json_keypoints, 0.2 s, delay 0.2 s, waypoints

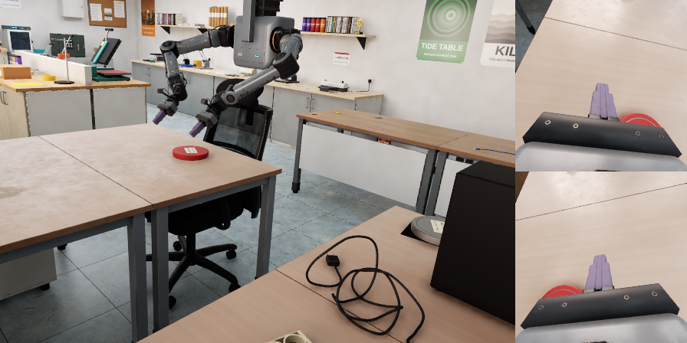R 574 -159 163, 75 6 -65, 5 -100 -4, 0. L 573 150 163, 76 -7 -65, -5 -100 4, 0. Base. Camera 1678 1607 607, -69 -65 -32, -70 71 6
{"right": {"points": [484.0, -167.2, 241.1, 573.9, -149.5, 163.0, 574.9, -169.4, 162.2]}, "left": {"points": [482.7, 158.1, 241.1, 572.9, 140.0, 163.3, 573.9, 160.0, 162.5]}, "base": [0.0, 0.0, 0.000]}

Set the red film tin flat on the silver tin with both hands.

{"right": {"points": [422.1, -166.7, 181.8, 509.4, -150.6, 100.5, 510.3, -170.6, 99.9]}, "left": {"points": [421.9, 158.0, 181.5, 509.2, 140.8, 100.4, 510.3, 161.0, 99.7]}, "base": [0.1, 0.1, 0.000]}
